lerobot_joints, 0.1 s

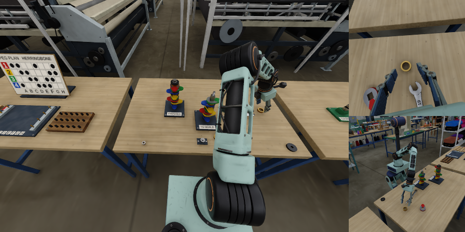R joints 2 57 -46 81 28 34 29, 569 -420 914, 12 -47 -88, -97 -26 1, 67. Torso joints 357. Base. Camera -4 138 1487, 62 3 -78, 5 -100 0
{"j1.pos": 2.0, "j2.pos": 56.8, "j3.pos": -46.2, "j4.pos": 81.3, "j5.pos": 27.5, "j6.pos": 34.3, "j7.pos": 29.4, "grip.pos": 48, "t1.pos": 357.0, "forward.pos": 0.0, "left.pos": 0.0, "turn_left.pos": 0.0}

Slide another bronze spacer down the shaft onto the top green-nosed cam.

{"j1.pos": 3.6, "j2.pos": 57.5, "j3.pos": -45.4, "j4.pos": 80.1, "j5.pos": 27.9, "j6.pos": 33.0, "j7.pos": 28.6, "grip.pos": 48, "t1.pos": 357.0, "forward.pos": 0.0, "left.pos": -0.2, "turn_left.pos": 0.0}
